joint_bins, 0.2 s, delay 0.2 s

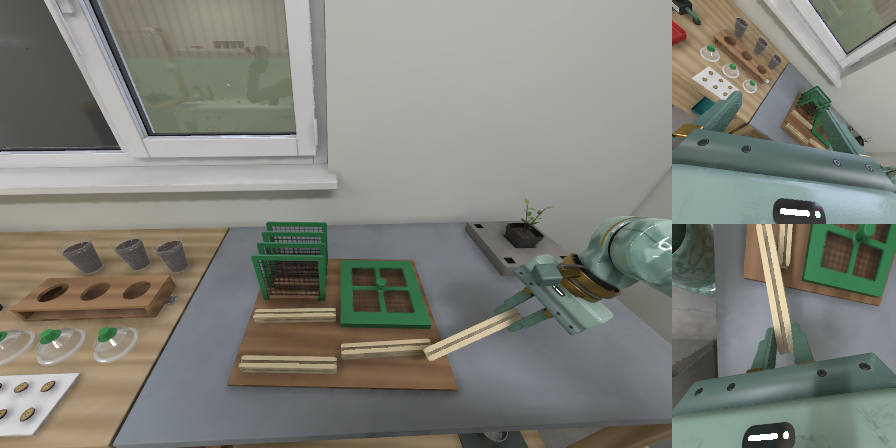R joints -40 62 58 132 122 -102 136, 333 -413 128, 24 28 -93, 97 3 26, 21. L joints 3 71 87 143 -112 123 17, 302 364 425, 84 -22 -50, 1 -91 42, 110. Torso joints 252. Base. Head -19 35. Camera 186 -28 523, 77 -26 -58, -32 -95 0

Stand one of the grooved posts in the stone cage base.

138 125 136 114 123 114 95 0 128 129 128 127 128 128 128 255 127 128 128 128 128 128
